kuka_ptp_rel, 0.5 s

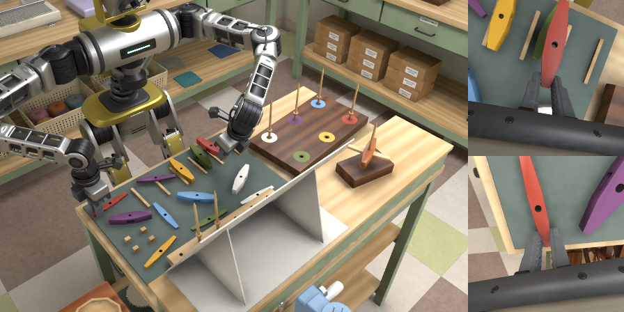R joints 86 75 -102 121 -99 77 -52, 349 -310 22, 0 0 -100, 99 16 0, 14. L joints 93 20 -104 75 -61 90 -117, 432 69 79, -41 -8 -91, -19 98 0, 16. Torso joints 377. Base. Camera 1229 -530 964, -58 46 -67, 62 78 0

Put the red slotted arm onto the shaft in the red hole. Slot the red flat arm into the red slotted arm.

R: PTP_REL {A1 -0.02, A2 0.03, A3 0.00, A4 -0.03, A5 0.01, A6 -0.04, A7 -0.06}
R: GRIP(0.0)
L: PTP_REL {A1 0.31, A2 3.05, A3 0.76, A4 5.96, A5 1.33, A6 -9.14, A7 20.84}
L: GRIP(0.0)
